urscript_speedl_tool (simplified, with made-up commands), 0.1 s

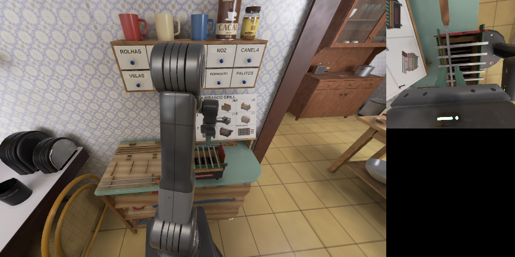R 86 527 560, 0 100 1, 8 1 -100, 18. Base. Camera 749, 0 61 79, 100 0 0

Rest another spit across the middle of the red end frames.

speedl(in_tool([-0.158, 0.033, -0.124, 0.00, 0.00, 0.00]), a=5)
rq_move(213)
set_base([0.000, 0.000, 0.00])
